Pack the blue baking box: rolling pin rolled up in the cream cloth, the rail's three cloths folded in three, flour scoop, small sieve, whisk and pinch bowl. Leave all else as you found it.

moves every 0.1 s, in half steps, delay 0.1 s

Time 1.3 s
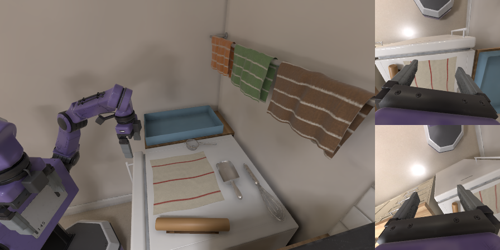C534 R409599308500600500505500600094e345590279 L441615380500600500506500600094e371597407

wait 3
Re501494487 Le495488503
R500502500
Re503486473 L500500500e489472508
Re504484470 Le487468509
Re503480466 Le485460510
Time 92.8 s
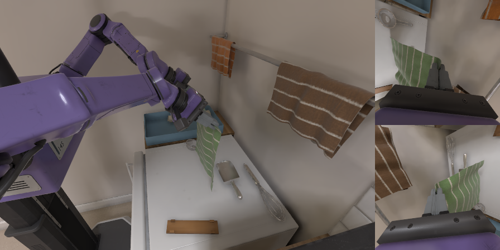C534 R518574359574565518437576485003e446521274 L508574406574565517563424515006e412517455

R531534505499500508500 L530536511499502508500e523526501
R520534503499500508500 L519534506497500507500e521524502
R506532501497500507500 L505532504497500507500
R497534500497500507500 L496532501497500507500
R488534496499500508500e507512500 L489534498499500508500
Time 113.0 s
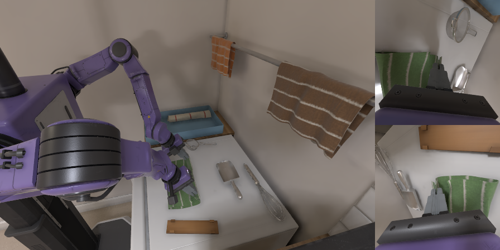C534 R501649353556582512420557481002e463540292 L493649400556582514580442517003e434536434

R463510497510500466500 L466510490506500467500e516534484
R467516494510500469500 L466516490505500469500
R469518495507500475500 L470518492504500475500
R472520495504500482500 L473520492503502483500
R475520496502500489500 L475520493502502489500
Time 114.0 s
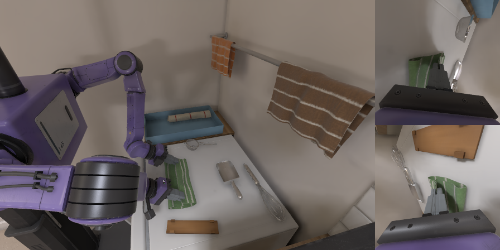C534 R490654351577561518440579486002e466555291 L482654398577562517560421513003e438546428

hold
hold
R500500500500500500510 L500500500500500500510
R500500500500500500505 L500498500500500500505
L500498500500500500497
R500498500500500500505
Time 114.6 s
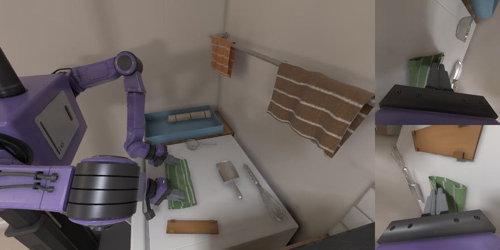C534 R490654351577561518440579486005e466555291 L482654398577561517560421513005e438547428

L498496501
R497496500 L497496500
R493496497501500502500 L494496499
R488496496500500503500 L488496496500500503500
R482496496 L482496496
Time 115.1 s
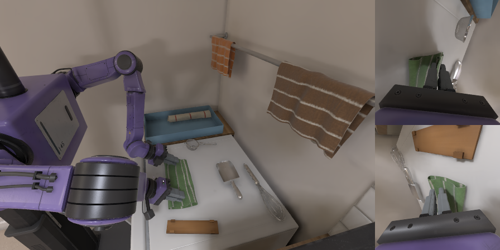C534 R489654351577562518440579486010e466555291 L482654398577562517560421514010e438546428

R478496496500500503500e499500488 L477496495500500503500
R475494496500500503500 L475496496500500503500
R474494494 L474496494500500503500
R474494494498500504505 L474494494498500504505
R474494494497500507500 L474492494497500507500
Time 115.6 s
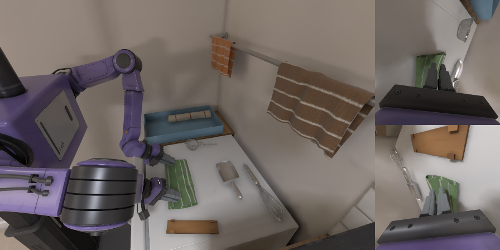C534 R485653350575563518438577486010e466555289 L477653396576563517562423514010e438545428

R474492494498500511500 L474492494496500512500
R474490494498500514500 L474490494496500515500
R474488494497500517500 L474488494497500517500
R474486494496500518500 L474486494497500517500
R474484494496500518504 L474484494497500517504
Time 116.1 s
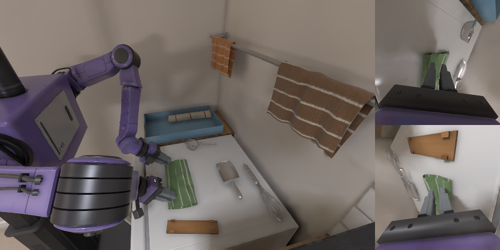C534 R480651349570570516432572485015e465552288 L472651395570570516568428515015e436541429

R477478495496500518500 L475478496496500518500
R477474495496500518505 L477474495495500521505
R477468495495500521500 L477468495495500521500
R478464496495500521500 L478464493495500521500
R483472497 L484472494
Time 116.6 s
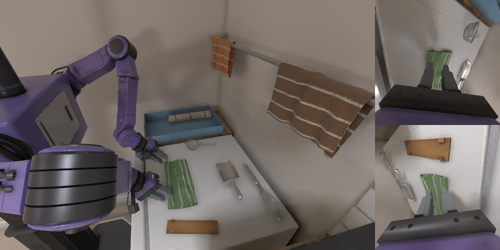C534 R475646347560578514424562482024e462544285 L467646394560579514577438517024e433534433

R490484500499500508500
R496494501
hold
hold
hold
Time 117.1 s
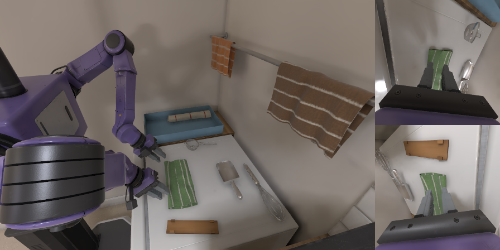C534 R473643347556582513420558482024e460539283 L465643394556582513580442518024e430530435

R516504501496500512504 L512504504498500511504
R531506505495500523508 L526506506495500523508e495502531
R546508509491500533500 L539508509493500532500
R550508511491500536504 L543510509491500536504
R551508513492500537500 L545510508491500536500
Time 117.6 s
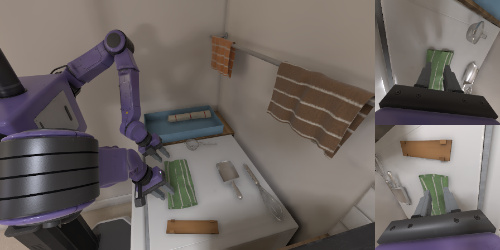C534 R478644348546588510414547480036e459537283 L469644395546588511586452519036e430530438

R549506514494500536504e502496513 L545508508489500537504
R549504514494500536500 L543506506489500537500
R549506514494500536504 L543504506489500537504
R549506514494500536500 L543506506491502536500
R546506514494500536500 L540506508491502536500
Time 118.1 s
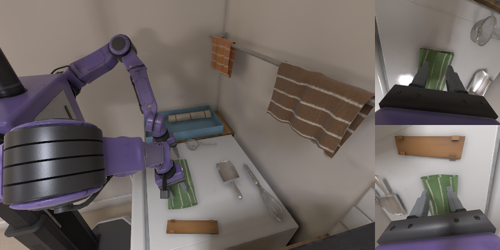C534 R488646350523597505405523478044e460536287 L478646396523597505595477522044e431534443

R531504510 L528504505494502526500
R516502506499498516500
hold
L500498500498500501500
hold
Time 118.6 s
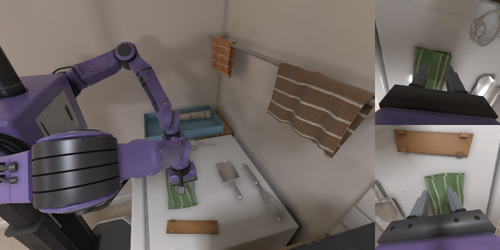C534 R493647352509600503403509477044e462541289 L483647397509600502597491522044e433542446

hold
hold
R494500502497500507513 L497502492499500506513
R486500505495500513525 L492502486498500514525
R481502508494500519500 L489504481497500520500
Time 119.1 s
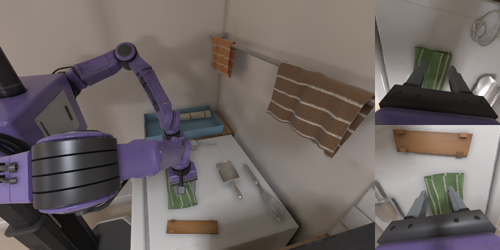C534 R493647352507600502403507477066e462541289 L482647397507600501597493522069e433542446

R481504511495500523513 L489506481495500523513
R483508510495500523500 L490506483495500523500
R483508507495500523512 L490508485495500523512
R483508504496500522500 L489508488495500523500
R485510503496500522500 L489510491495500521500
